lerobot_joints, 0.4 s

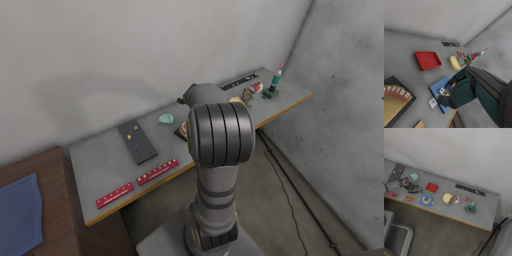R joints 23 4 -10 120 -45 37 78, 371 -281 88, 0 -1 -100, 20 -98 1, 12, tips 13 22 104, 13 57 105, 6 36 62. Torso joints 457. Base. Head -39 48. Camera 1 108 608, 52 -43 -74, -63 -78 0
{"j1.pos": 22.5, "j2.pos": 3.7, "j3.pos": -10.4, "j4.pos": 119.6, "j5.pos": -44.8, "j6.pos": 37.3, "j7.pos": 77.6, "grip.pos": 15, "thumb_x.pos": 13.0, "thumb_y.pos": 21.9, "thumb_z.pos": 104.2, "index_x.pos": 12.5, "index_y.pos": 56.6, "index_z.pos": 105.4, "middle_x.pos": 5.5, "middle_y.pos": 36.4, "middle_z.pos": 62.2, "t1.pos": 456.6, "forward.pos": 0.0, "left.pos": 0.0, "turn_left.pos": 0.0, "pan.pos": -39.1, "tilt.pos": 47.6}

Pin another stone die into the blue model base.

{"j1.pos": 9.2, "j2.pos": 8.0, "j3.pos": -0.3, "j4.pos": 109.7, "j5.pos": -43.4, "j6.pos": 59.6, "j7.pos": 97.5, "grip.pos": 15, "thumb_x.pos": 13.0, "thumb_y.pos": 21.3, "thumb_z.pos": 104.2, "index_x.pos": 12.4, "index_y.pos": 56.4, "index_z.pos": 105.4, "middle_x.pos": 5.7, "middle_y.pos": 36.2, "middle_z.pos": 61.5, "t1.pos": 456.6, "forward.pos": 0.1, "left.pos": 0.2, "turn_left.pos": 0.0, "pan.pos": -39.0, "tilt.pos": 47.6}
